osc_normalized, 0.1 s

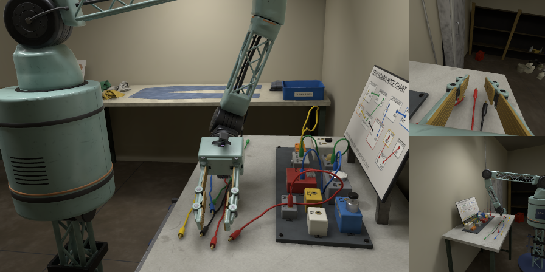R -164 -486 56, -90 0 -43, 0 100 0, 52. Base. Camera -886 -612 501, 93 18 -31, 17 -98 -5

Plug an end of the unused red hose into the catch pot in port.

[0.006, 0.001, -0.025, 0.000, 0.000, 0.000, 0.75, 0.000, 0.000, 0.000]
